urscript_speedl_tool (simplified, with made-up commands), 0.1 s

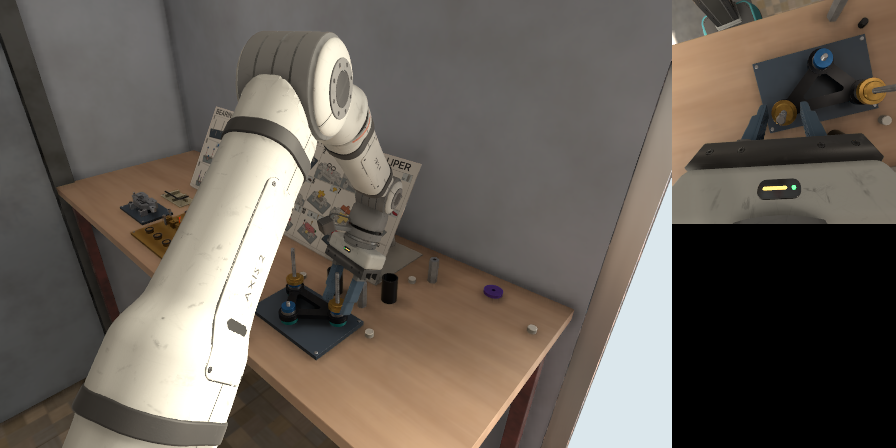R -4 511 646, -34 91 -25, -59 0 81, 46. Base. Camera 571, -1 47 88, 100 1 0

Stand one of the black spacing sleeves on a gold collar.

speedl(in_tool([0.016, 0.001, -0.041, 0.00, 0.00, 0.00]), a=5)
rq_move(148)
set_base([0.000, 0.000, 0.00])
